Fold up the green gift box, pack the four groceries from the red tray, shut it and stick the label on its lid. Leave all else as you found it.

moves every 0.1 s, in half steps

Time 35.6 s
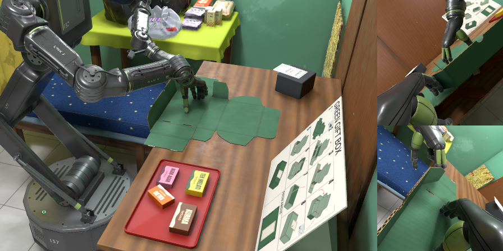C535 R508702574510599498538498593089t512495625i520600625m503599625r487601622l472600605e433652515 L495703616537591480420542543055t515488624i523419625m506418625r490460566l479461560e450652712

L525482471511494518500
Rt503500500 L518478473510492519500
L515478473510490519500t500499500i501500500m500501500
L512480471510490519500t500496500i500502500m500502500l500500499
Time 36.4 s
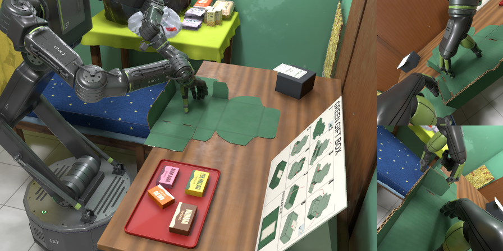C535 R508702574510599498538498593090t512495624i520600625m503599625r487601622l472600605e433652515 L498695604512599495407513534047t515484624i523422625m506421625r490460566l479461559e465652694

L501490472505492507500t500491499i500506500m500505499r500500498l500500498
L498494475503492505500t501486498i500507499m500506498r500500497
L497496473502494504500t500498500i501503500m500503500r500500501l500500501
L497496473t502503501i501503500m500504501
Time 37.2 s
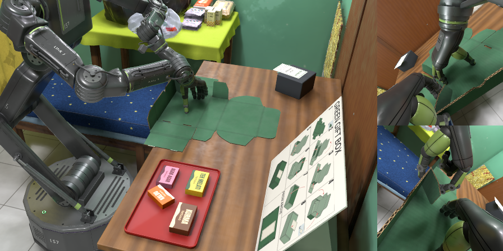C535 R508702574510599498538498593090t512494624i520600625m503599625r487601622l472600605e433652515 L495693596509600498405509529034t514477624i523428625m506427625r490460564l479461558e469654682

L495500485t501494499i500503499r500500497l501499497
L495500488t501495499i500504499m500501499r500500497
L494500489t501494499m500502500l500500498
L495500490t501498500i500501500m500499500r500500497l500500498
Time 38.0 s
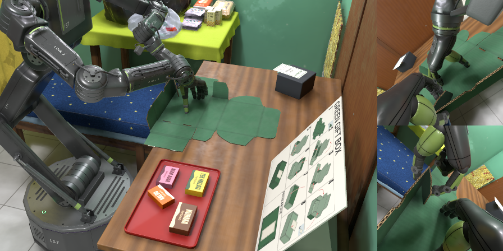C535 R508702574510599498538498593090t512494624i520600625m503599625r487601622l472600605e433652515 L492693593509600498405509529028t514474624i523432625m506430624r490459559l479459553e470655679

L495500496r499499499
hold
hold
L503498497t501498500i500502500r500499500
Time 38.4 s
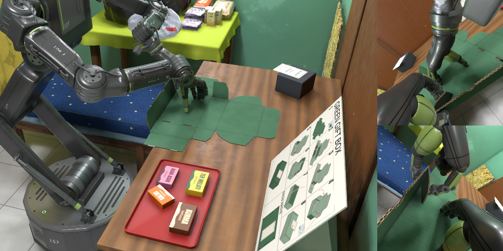C535 R508702574510599498538498593090t512494624i520600625m503599625r487601622l472600605e433652515 L491693593509600498405509529025t514472623i523433625m506431624r490458558l478459553e470655678

R491540489 L503494497m500501500
R494516489i501500501 L503492497
R494486489t503498500i501501501m501502501r500501500l500501499 L501490498t500497500
R494462479t502496500i501501501m501502501r500502500l500502499 L496458505500504497500
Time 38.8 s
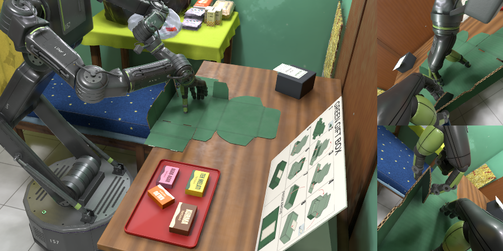C535 R508701572508600497537500593093t515494625i521602626m504601625r487601622l472600604e433651514 L492691593508600498405509530025t514472624i523433625m506432624r490458558l478459553e470655678

R494444468 L486418509498508493500t500498500r500500501l500500501
R490448451l500501500 L485430508497508495500t500499500
R486458440e485476463 L490470505r500501501l501501502
R491476455e488482474 Lr500501501
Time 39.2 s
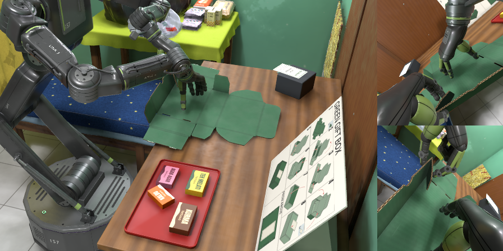C535 R506691561509600497537500593095t515492624i521601626m504602625r487603622l472601604e430646506 L490680594511599496407512534024t514471624i523434625m506432624r490458559l479460554e472650680

R497490482 Lm500500501
Lr500500501l500500501
Lt501500500i501500500r500500502
Ll500500502
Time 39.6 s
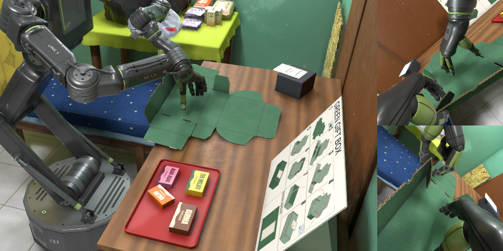C535 R506691560508600497537500593095t515492624i521601626m504602625r487603622l472601604e429645505 L490680594511599496407512534024t514472624i524434625m506432625r490459561l478460555e472650680

Lr500501502
Lr500501502
R497498500 L496496502l501501501
L495496503i499500500
Lr500500501l500501501
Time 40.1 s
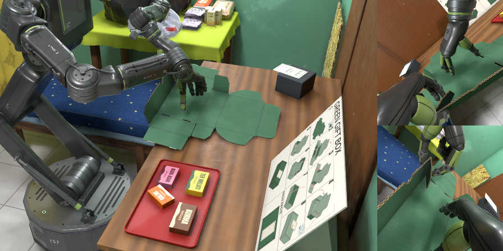C535 R506691560508600497537500593095t515492624i521601626m504602625r487603622l472601604e429645505 L490680594511599496407512534025t515472624i524433625m506432625r490460563l479461557e472650680

L497498500l500500501
hold
L498500499
L497510500e502498501
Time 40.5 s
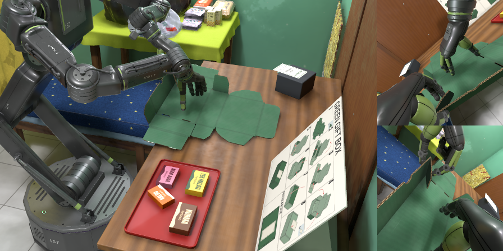C535 R506691560508600497537500593095t515492624i521601626m504602625r487603622l472601604e429645505 L490680594511599496407512534025t515473624i523432625m506432625r490460564l479461558e472650680

R496500502t500502500i500501499m500497500r500498500l500499501 L496524502t500501500i500499500m500499500
R494510513498500496500t500504501i500502499m500499500 L497530500i500498500
R492526525497500492500t500502500i500502499m500498500 L496532499t500501500
R492538522497500492500t500503501 L494532500
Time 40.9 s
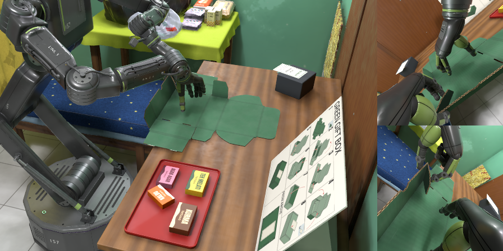C535 R505694563511599496537500593090t515495625i521598626m504601625r487601622l472600605e428647505 L489686594511599496407512534028t515474624i523431625m506431625r490460564l479461558e471652681

R494544510t500508501i500501500m500498500 L496530502
R495538503t500499500i500503499m499500500 L497520500i500501500
R496528499t500504500m500499500
R497522495t500495499i500503499m500501500
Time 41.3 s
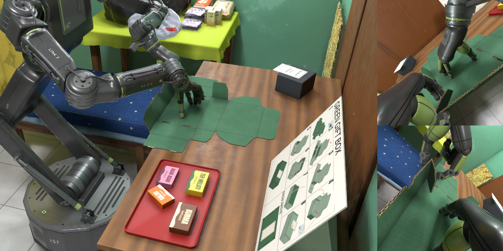C535 R505702564513599495538499593086t515498625i521598626m504600625r487601622l472600605e427651507 L489691594511599496407512534029t515474624i523431625m506431625r490460564l479461558e469654681

R494522495i500498500m501500500
R492522493t500496499i500502498
R494522492t501495499i500499499
Ri501505497
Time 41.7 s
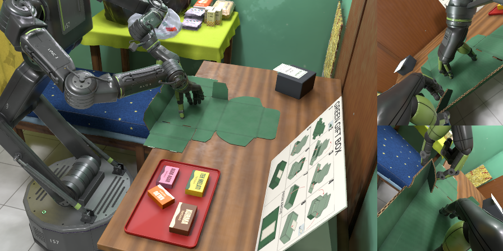C535 R505702564514599496537499593088t514496625i520597627m504600625r487601622l472600605e427652507 L489691594511599496407512534029t515474624i523431625m506431625r490460564l479461558e469654681

Rt502496499i501500498m499500500
Rt501497499i501503497 Lt500499500
Rt502498500i501503497 Li500501500
Ri502501499m500500501
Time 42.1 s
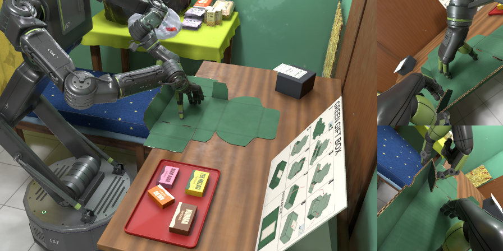C535 R505703564514599496537499593093t514493624i521602623m504599624r487601622l472600605e426652507 L489691594511599496407512534029t515475624i523431625m506431625r490460564l479461558e469654681

Ri501500500 L503500500
Ri500496502 Lt500498499
Rt502499500i499496503
hold
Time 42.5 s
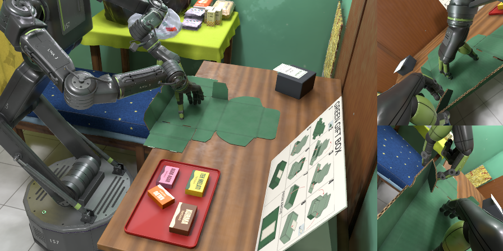C535 R505702564514599496537498593092t514493625i522601625m504600625r487601622l472600605e426652507 L489691594511599496407512534028t515474624i523431625m506431625r490460564l479461558e469654681

Rt502500500
Rt503499500i499498501m500501501 L498490499t500502500i500497499m500497500
L498470496i500496499
Rt501504501i499496501m500499500 L500452494t500502500
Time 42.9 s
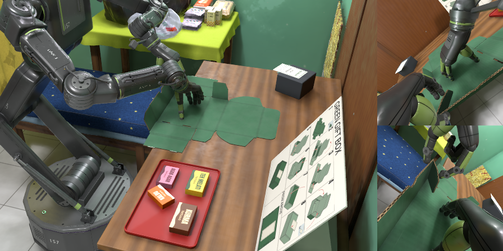C535 R505702564514599497537498593092t514493625i521601625m504600625r487601622l472600605e426652506 L489688594511599496407512534032t515476624i523429625m506429625r490460564l479461558e470654681

Rt501509502i499494501m500497500 L500446494t500501500
Rt501514502i499491501m500496500 L498456496t500502500i500500501e515476486
L498476499r500500501l500500501
R498510493i500491502 L498492499
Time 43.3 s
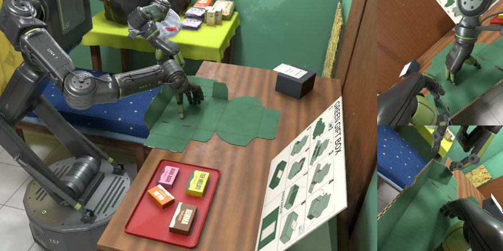C535 R504702564514599496537498593090t514495625i521601625m504599625r487601622l472600605e426652507 L489680593511599496407512534035t515478624i523427625m506428625r490460564l479461558e473650679

R500482494t501507502i500495502m500499501l500501500 Lr500500502
R502454491t501498500i500500501m500504500r500502500l500502499
R504432480t500489498i500506499m500506500
R501440474
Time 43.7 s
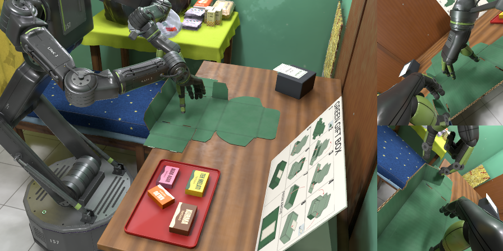C535 R505693560513599495538500593091t515495625i521601626m504601626r487602622l472601604e427648504 L489680593511599496407512534035t515478624i523428625m506428625r490460566l478461559e473650679

R499468486e504478490
R500490497e504488498
hold
hold
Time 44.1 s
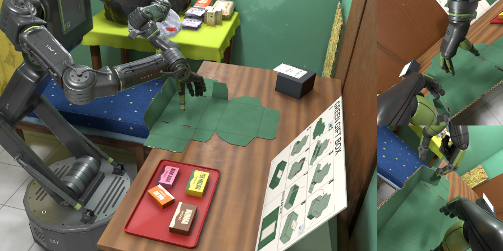C535 R506691559513599495538500593095t515491624i521601626m504602626r487603622l472602604e427645503 L489680593511599496407512534035t515478624i523428625m506428625r490460566l478461559e473649679

R497498500
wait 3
L497498500
Ri499502499m500490500r500496500
Rt501498500i497504499m500465490r500470497l501485505
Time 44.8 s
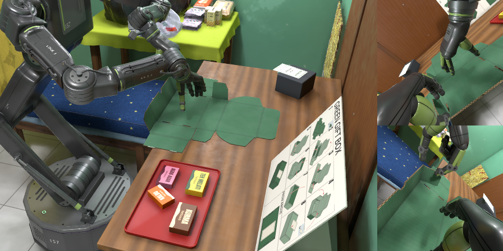C535 R505691559513599495537500593094t515491624i521601626m504600626r487602622l472602604e427645503 L489680593511599496407512534035t515478624i523428625m506428625r490460566l478461559e473649679

Rt500497499i495505498m501447467r501445477l505455500
Rm502455453r503445452l507439476
Rt500498499m502477461r503469449l505455452 L499498502
Rm501494480
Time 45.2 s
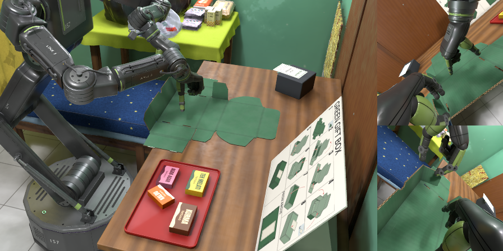C535 R505691559513599495537500593071t515489623i516605624m506545581r490540578l478539583e427645503 L489680593511599496407512534035t515478624i523428625m506428625r490460566l478461559e473649679

Rm501499493r500500488l500500478
Rl501500496
Rl501500498
Rt500506502i499497501l500501498 Lt500505501i500496500m500496500
R500494484500508500500t500516501i499489502 L505496494503512500500t500517501i500484500m500484500
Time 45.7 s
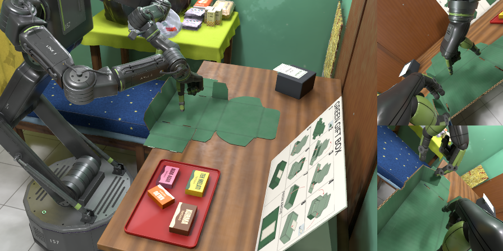C535 R505691559513599495537500593070t515489623i515605624m507544574r490540567l479538561e427645503 L489680593511599496407512534037t515479624i523427625m506427625r490460566l478461559e473649679

R505488464503516500500t500517498i500489501 L513494485504526501500t500527500i500473500m500473500
R507484453504520498500t500512496i500487498 L518492479506534502500
R507486450504520498500t500509491i500490492 L518492479506536502500
R508486451503520500500t500508487i500488485 L518492479506536502500
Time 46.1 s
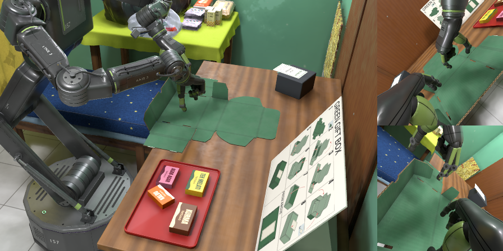C535 R507688551513599496548498588046t515506621i515590624m507544574r490540566l478539560e423645499 L492679590509600498415509552087t515503624i523401626m506402625r490460566l478461559e474646680

R507484453503522500500t500507497i500496499m500500499r500500499l501500499 L517492480504536501500
R508484454503522497500t500499499i500500498m499500500 L516492482503536500500t500501500
R507490453503520497500t500501497i500499498 L516494485504536498500
R511500454503520500500t501505494i501494495m500500499 L515498486504536498500
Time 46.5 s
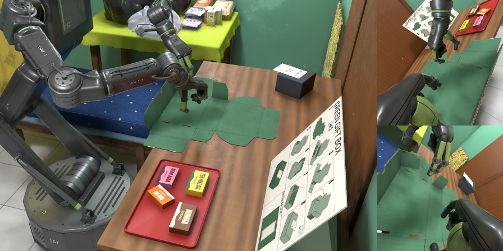C535 R509686539513599496563495578036t515512614i515582616m506544574r490540566l479539559e420643495 L497678585508600500435505576091t515506624i523400625m506400625r490460566l478461559e475642680

R517512454503520500500t500500497i500500497m501500500 L513502488503536497500
R520522456504518498500t500500501i500500499 L512502489504536495500
R523526456503520497500t500502501i500497499m500500499r500501498l500500499 L512502489504536495500
R521528457503520497500t500499500i500501500m500500501r500500501l500500501 L512502486503536497500
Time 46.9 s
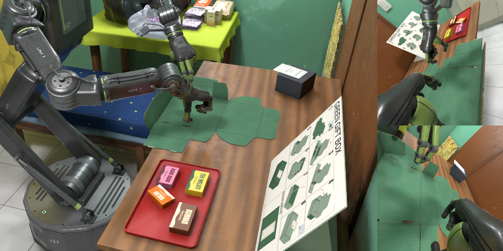C535 R514690529513599497574492567032t515515612i515580613m507544574r490540565l479539559e418645495 L500678582510599501459503591091t515506624i523400625m506400625r490460566l478461559e476639680

R521528460503518497500t500503499i500497499m500500499r500500499l500500499 L513500488503536497500
R518532468503514497500t500505499i501495499m500500497r500500497l500500498 L512500489503536497500
R511534478501510498500t500508498i501492498r500500497l501500497 L512502489503536497500
R505536491501506498500t500497498i500503497m500500502r500500502l500500501 L512506489504536495500
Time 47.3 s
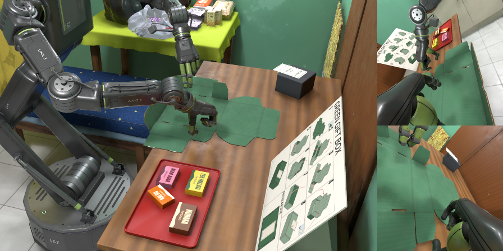C535 R518697522514599498580490559026t515518611i516576612m507544572r490540563l479539558e419648497 L503679580512599500482502598091t515506624i523400625m506400625r490460566l478461559e478638677

R502536501t500496500i500504500m500500503r500500503 L511514488502536494500
R500534506t500494499i499506499 L509538487501536496500
R500528506l500500501 L508562488501534498500
R498520506t500498499 L505578491500526500500e495532472
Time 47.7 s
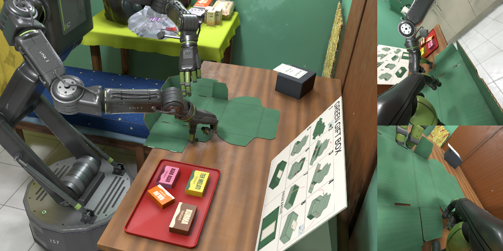C535 R518706521514599498581489557032t515515609i515579610m506544574r490540566l479539559e419652499 L505687576514599499512500599091t515506624i523400625m506400625r490460566l478461559e478641671

R499508504e504498501 L502582494500516500500
L500566503501508498500
R497504503 L499542507
Rt501499501 L499530510498500499500
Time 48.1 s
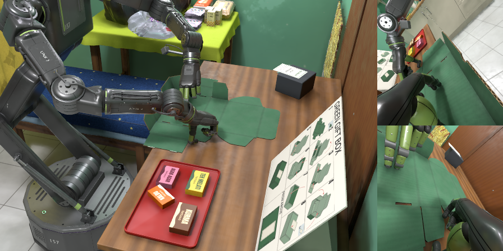C535 R519706522515599498581489557033t515514608i515580610m506544574r490540566l479539560e420651499 L506702576514599498520499598091t515506624i523400625m506400625r490460566l478461559e476647668

L499526510
L499526510i500501500
Rt502499502 L501528511
Lt501500500i501501500
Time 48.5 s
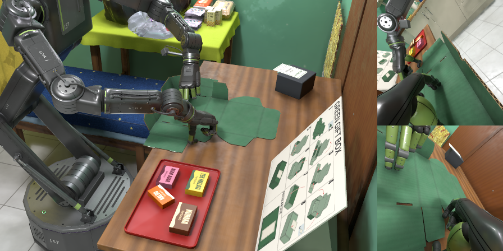C535 R518706522515599498581489557032t515514608i515580610m506544574r490540566l479539560e420651499 L506702576514599496520501598092t514506624i523399625m506400625r490460566l478461559e476648669

hold
Lt502500501i501502501
R500506506 L499530510
R502504513 L501534511
R503504518t502499501 L501538511t502500500
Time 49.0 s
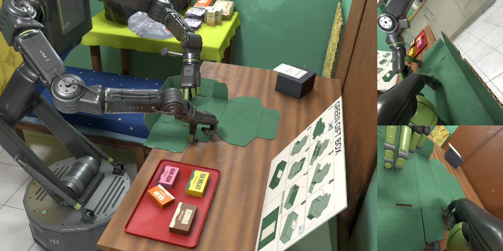C535 R519706523515599498581489557033t515514609i515580610m506544574r490540566l479539560e420651500 L506702575514599496520502598091t514506625i524400626m506400625r490460566l478461559e476648669

R505504518 L502542510t501499500m500501500
R504504517 Lt501493502i500504501m500504501r500500498l501500499
R504506514t504501500 L502544513t500487503i499506501m500507501r500500497l501500497
Rt506502500 Lt501488502m500505500
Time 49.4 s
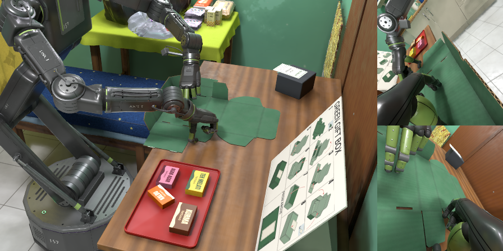C535 R519706524515599497581490558035t512512610i515580610m506544574r490540566l479539560e421651500 L506702575514599495520502598090t515507625i524401626m506403626r490460565l479461558e476648668

Rt507502499 Li500505501r500500497
Rt507503499 Lt501490502i500504501m500501500r500500497l500500498
R503506508t507503499 Lt501492501m500499500l500500498
R502504504t508503499 Lt501493501i500503500m500497500r500500497l500499498
